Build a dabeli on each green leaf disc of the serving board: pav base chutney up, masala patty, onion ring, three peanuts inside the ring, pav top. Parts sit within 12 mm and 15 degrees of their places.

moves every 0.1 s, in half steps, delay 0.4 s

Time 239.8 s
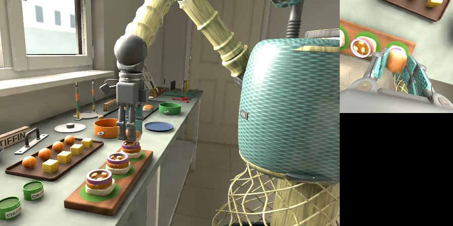C514 R475558422500600500519500598047e506436518

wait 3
R502506498
R504514499
R504516499
R502512500
R500508500
R500504500500500500520
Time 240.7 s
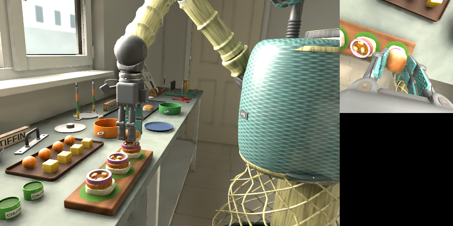C514 R475559422500600500519500598047e506436518

hold
hold
hold
hold
hold
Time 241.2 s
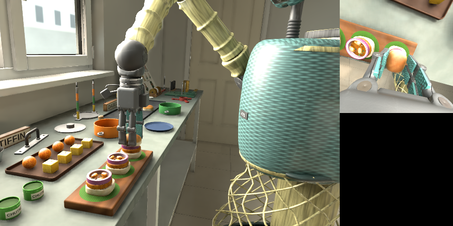C514 R475562422500600500519500598053e505437517

R500482500
R500466502
R500456512
R497456526
R492468541
R488482557
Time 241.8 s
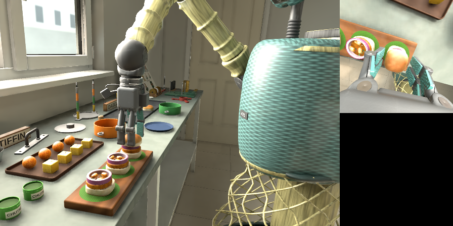C514 R475561422500600500519500598067e506437517

R484494578
R481498600e508488581
R478500616500498500500e512490592
R477500622
R477500624
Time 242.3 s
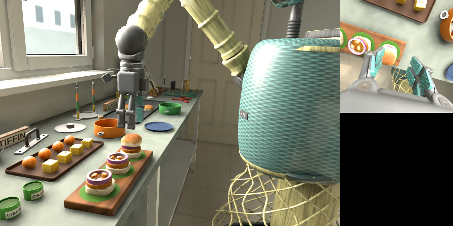C514 R473551433500600500519500598067e508432532

R476500626
R476500626
R477500624
R475498623
R477500622502498500500
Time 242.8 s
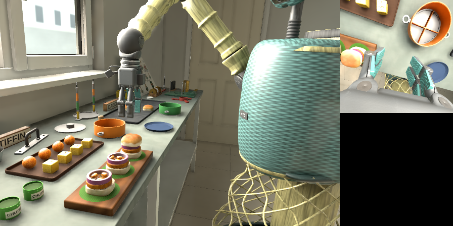C514 R467552465500600499518501598067e511431560

R476504616
R480510608e527518575
R477516610
R476522618
R475526623
